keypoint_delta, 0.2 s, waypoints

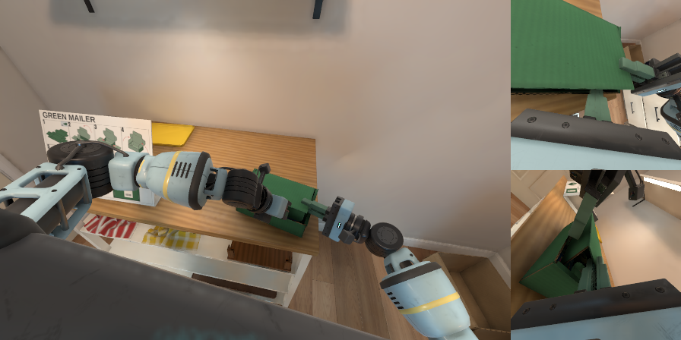R 150 485 356, -81 8 59, 12 -95 29, 5. L 83 495 330, 55 80 24, 75 -36 -55, 0. Base. Head 15 44. Camera 592, 0 70 72, 100 0 0

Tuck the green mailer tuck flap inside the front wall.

R499503499500494500499503497 L493481493498504497497504496 B500500500
